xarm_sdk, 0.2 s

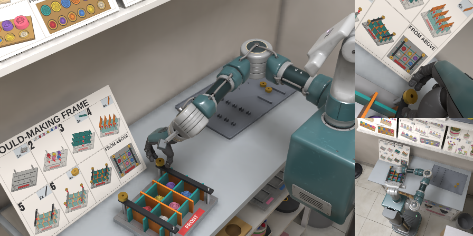R 493 152 95, 0 -1 -100, 100 6 0, 39, tips 15 20 124, 23 74 125, 6 73 125, -10 41 65, -22 39 58. Base. Camera -220 868 1034, 53 -59 -61, -75 -66 -1
arm.set_servo_cartesian([492.6, 152.0, 94.6, -179.8, 0.3, 93.4])
arm.set_gripper_position(346)
arm.move_thumb(14.7, 19.6, 124.0)
arm.move_index(23.3, 73.9, 125.4)
arm.move_middle(6.4, 73.4, 124.9)
arm.move_ring(-9.9, 40.9, 65.4)
arm.move_little(-21.8, 39.5, 57.8)
base.move(0.0, 0.0, 0.0)

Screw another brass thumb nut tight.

arm.set_servo_cartesian([493.0, 150.0, 95.5, -179.8, 0.2, 122.9])
arm.move_thumb(14.8, 19.5, 124.0)
arm.move_middle(6.4, 73.1, 125.2)
arm.move_ring(-9.9, 39.9, 65.8)
arm.move_little(-20.9, 39.7, 58.7)
